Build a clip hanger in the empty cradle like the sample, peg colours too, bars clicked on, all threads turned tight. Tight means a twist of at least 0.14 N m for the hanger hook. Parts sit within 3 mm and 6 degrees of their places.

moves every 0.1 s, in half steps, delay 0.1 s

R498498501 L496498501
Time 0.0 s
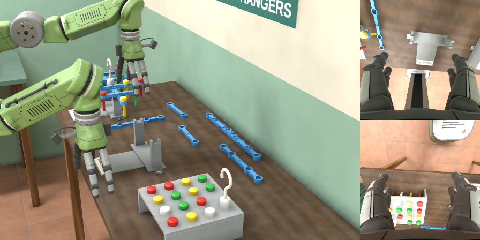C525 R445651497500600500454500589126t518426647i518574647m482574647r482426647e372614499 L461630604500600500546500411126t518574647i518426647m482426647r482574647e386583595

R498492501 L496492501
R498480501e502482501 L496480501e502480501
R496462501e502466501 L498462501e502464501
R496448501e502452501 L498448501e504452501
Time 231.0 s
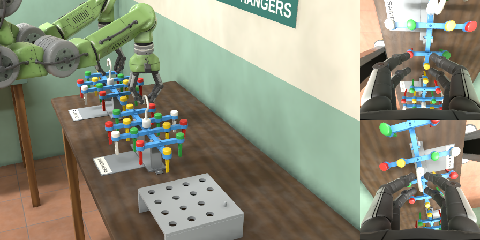C525 R472638595500600500401500489017t518483647i518516647m482516646r482484647e418588541 L433639669500600500593500538040t518528647i518472647m482472647r482528647e375598622

R499500498500624500500
R499500498500624500500t500501500
R499498498500622500500m500499500
R499498498500622500500
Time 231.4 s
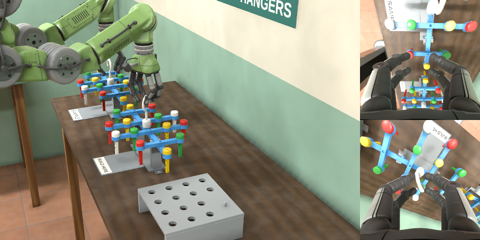C525 R472639595500600500428500569017t518483647i518516647m482517647r482484647e419593541 L433639669500600500593500538040t518528647i518472647m482472647r482528647e375598622

R499500498500624500500
R499500498500624500500m500498500
R499500498500624500500
R499498498500622500500t500501499
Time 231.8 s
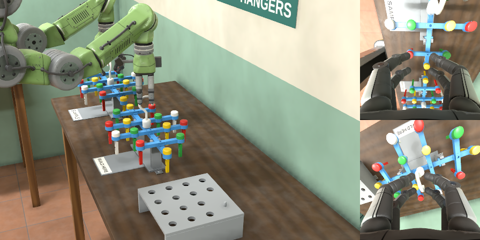C525 R472639595500600500506500600017t518483647i518516647m482518647r482484647e420598542 L433639669500600500593500538040t518528647i518472647m482472647r482528647e375598622

R499500498500622500500m500497499
R499500498500622500500
R499500498500624500500
R499498496500616500500
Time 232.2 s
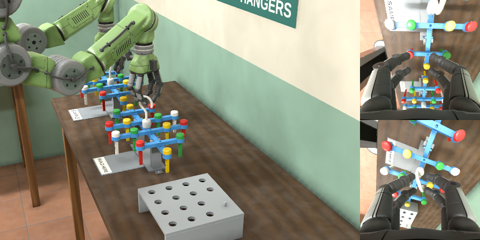C525 R472639595500600500579500561017t518483646i518516647m482517647r482484647e421602544 L433639669500600500593500538040t518528647i518472647m482472647r482528647e375598622

R499498496501574498500
R499498496501530498500
Rt500502500
hold
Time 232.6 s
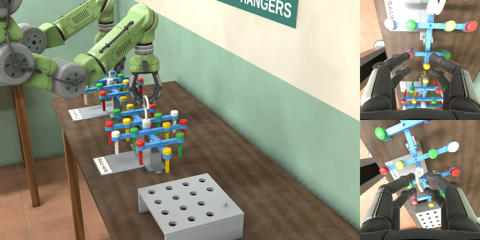C525 R472639595501600500600500510017t518483646i518516647m482516647r482484647e421604544 L433639669500600500593500538040t518528647i518472647m482472647r482528647e375598622

R499500498
hold
R499498498500482500500
R499498498500452500500
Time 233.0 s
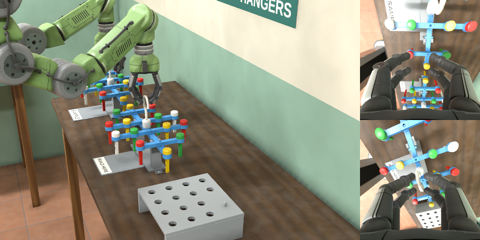C525 R472639595501600500600500510016t518484647i518516647m482516647r482484647e421604544 L433639669500600500593500538040t518528647i518472647m482472647r482528647e375598622

R499488498500440500500
R499472498500454500500t500499500m500501500
R499466498500450500500
R497478497500420500500
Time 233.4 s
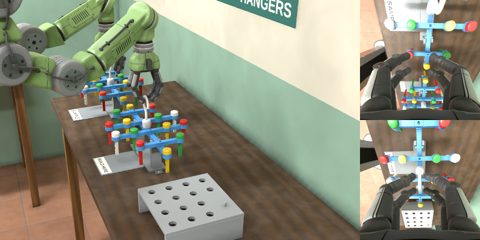C525 R472636595501600500591500541016t518485646i518516647m482515646r482484647e421601544 L433639669500600500593500538040t518528647i518472647m482472647r482528647e375598622

R497492497499394502500
R499496498500382500500
R501498498500380500500
R499500498500380500500
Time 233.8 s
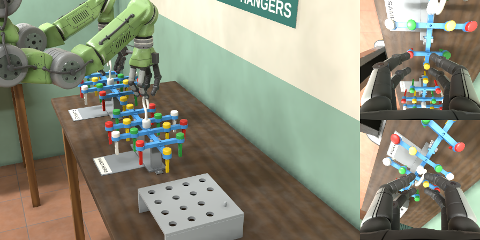C525 R472633595500600500546500589017t518484646i518516647m482516646r482484647e421596543 L433639669500600500593500538040t518528647i518472647m482472647r482528647e375598622

R499500498500382500500
R499498498500382500500
R499498498500380500500
R498498499500380500500
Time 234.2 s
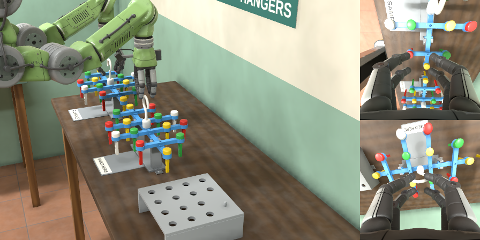C525 R472634595500600500464500593017t518484646i518516647m482516646r482484647e420593542 L433639669500600500593500538040t518528647i518472647m482472647r482528647e375598622

R499500498500382500500
R499500498500382500500
R499498498500380500500
R499498498500380500500
